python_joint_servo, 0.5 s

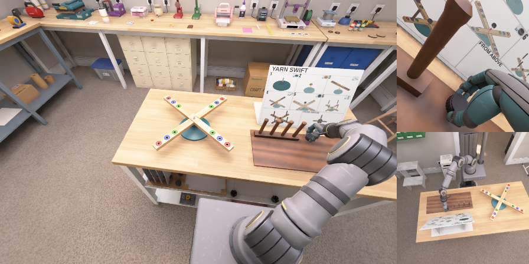R joints 45 47 6 76 33 30 -60, 540 -322 24, 0 0 -100, 99 -12 0, 29, tips 13 17 105, 20 59 105, 5 59 105. Torso joints 518. Base. Head 8 52. Camera 14 168 643, 61 9 -79, 14 -99 0
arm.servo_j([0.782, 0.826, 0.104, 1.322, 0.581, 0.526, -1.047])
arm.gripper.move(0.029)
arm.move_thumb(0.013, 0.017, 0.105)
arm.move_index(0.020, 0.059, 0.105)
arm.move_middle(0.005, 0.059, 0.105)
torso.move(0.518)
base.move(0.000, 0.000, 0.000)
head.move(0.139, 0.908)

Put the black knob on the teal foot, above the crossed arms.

arm.servo_j([0.748, 0.726, 0.054, 1.293, 0.538, 0.642, -0.952])
arm.gripper.move(0.014)
arm.move_thumb(0.014, 0.031, 0.102)
arm.move_index(0.019, 0.052, 0.104)
arm.move_middle(0.005, 0.053, 0.103)
